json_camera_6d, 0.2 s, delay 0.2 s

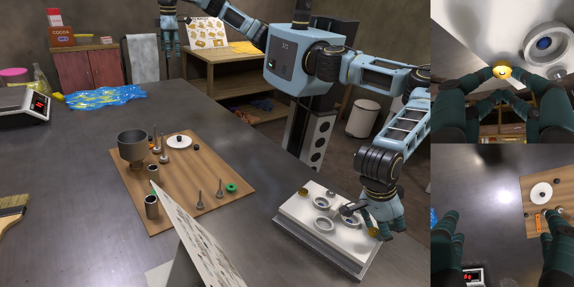R -182 -373 1047, -4 85 53, 33 51 -79, 112, tips 19 -66 131, 19 66 131, -19 66 131, -19 -66 131. L 405 204 629, 38 75 54, -13 -53 84, 20, tips 19 18 130, 19 -18 130, -19 -4 131, -19 5 130. Base. Camera 578, 4 -85 -53
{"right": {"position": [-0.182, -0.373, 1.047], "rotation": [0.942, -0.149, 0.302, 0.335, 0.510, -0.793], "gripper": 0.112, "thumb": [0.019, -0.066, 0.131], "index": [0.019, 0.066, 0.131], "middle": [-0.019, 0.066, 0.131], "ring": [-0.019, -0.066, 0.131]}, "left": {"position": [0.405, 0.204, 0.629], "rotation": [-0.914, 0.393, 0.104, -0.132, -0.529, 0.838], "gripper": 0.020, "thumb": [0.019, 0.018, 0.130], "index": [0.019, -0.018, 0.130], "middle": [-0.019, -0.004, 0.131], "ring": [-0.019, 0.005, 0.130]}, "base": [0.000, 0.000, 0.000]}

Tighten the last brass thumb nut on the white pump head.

{"right": {"position": [-0.182, -0.372, 1.047], "rotation": [0.941, -0.149, 0.302, 0.335, 0.510, -0.792], "gripper": 0.112, "thumb": [0.019, -0.066, 0.131], "index": [0.019, 0.066, 0.131], "middle": [-0.019, 0.066, 0.131], "ring": [-0.019, -0.066, 0.131]}, "left": {"position": [0.405, 0.205, 0.624], "rotation": [-0.900, 0.230, 0.371, 0.214, -0.509, 0.834], "gripper": 0.005, "thumb": [0.019, -0.011, 0.114], "index": [0.019, 0.025, 0.100], "middle": [-0.019, 0.036, 0.093], "ring": [-0.019, -0.033, 0.095]}, "base": [0.000, 0.000, 0.000]}
